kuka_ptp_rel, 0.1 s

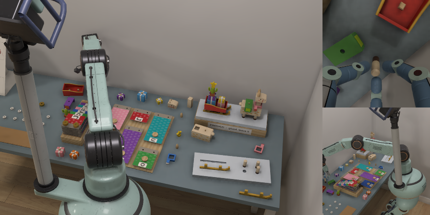R joints -26 63 47 -4 63 16, 595 296 50, -1 -1 -100, 98 20 -1, 22, tips 0 -19 146, 17 10 147, -16 10 147. Torso joints 272. Base. Camera -800 -402 1354, 69 18 -70, 25 -97 -1

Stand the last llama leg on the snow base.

PTP_REL {A1 -0.01, A2 0.06, A3 0.00, A4 0.00, A5 -0.06, A6 0.01}
GRIP(22.8)
